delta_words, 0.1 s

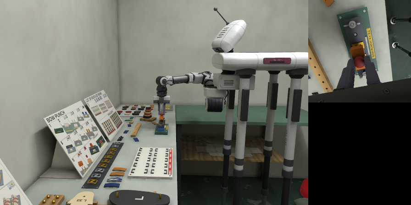R 50 393 1695, 0 100 0, 100 0 -8, 20. Base. Camera 516, 0 18 98, 100 1 0

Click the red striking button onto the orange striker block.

R down 6 close 20 B500500500
